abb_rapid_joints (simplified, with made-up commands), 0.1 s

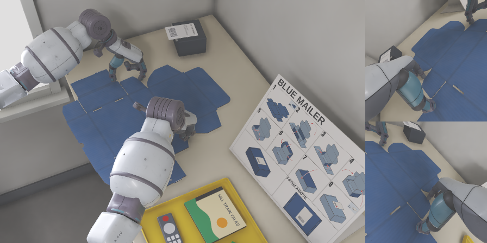R joints 50 16 -40 78 27 -75 19, 784 -53 28, -16 -4 -99, 95 25 -16, 53, tips 22 8 154, 22 107 154, 8 54 93. L joints 46 14 -3 68 26 -79 -27, 817 297 28, -14 7 -99, -90 41 15, 52, tips 22 -8 153, 22 -106 155, 8 -54 93. Torso joints 554. Base. Camera 300 -715 1141, 38 50 -77, 80 -61 0
T_ROB_R: MoveAbsJ [50.2,15.9,-39.7,77.8,26.9,-74.9,19.3], v10, fine, tool0;
T_ROB_R: g_MoveTo 52.9;
T_ROB_R: Set_thumb [21.8,7.6,153.6];
T_ROB_R: Set_index [21.8,107.3,154.4];
T_ROB_R: Set_middle [8.2,54.5,93.4];
T_ROB_L: MoveAbsJ [46.0,13.6,-2.9,68.5,25.6,-78.9,-26.9], v10, fine, tool0;
T_ROB_L: g_MoveTo 51.7;
T_ROB_L: Set_thumb [21.8,-8.2,153.1];
T_ROB_L: Set_index [22.0,-106.3,154.6];
T_ROB_L: Set_middle [8.2,-54.4,92.8];
Set_torso [554.0];
Set_base [0.0,0.0,0.0];

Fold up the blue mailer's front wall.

T_ROB_R: MoveAbsJ [49.9,16.0,-39.6,78.1,26.9,-75.5,19.8], v80, fine, tool0;
T_ROB_R: g_MoveTo 51.9;
T_ROB_R: Set_thumb [21.8,7.3,153.4];
T_ROB_R: Set_index [21.7,104.9,154.5];
T_ROB_R: Set_middle [8.2,53.7,92.9];
T_ROB_L: MoveAbsJ [46.4,13.6,-3.1,67.7,26.0,-79.2,-27.5], v50, fine, tool0;
T_ROB_L: g_MoveTo 52.6;
T_ROB_L: Set_thumb [21.7,-8.2,153.1];
T_ROB_L: Set_index [22.0,-107.5,154.6];
T_ROB_L: Set_middle [9.0,-54.8,92.9];
Set_base [0.1,0.0,0.0];
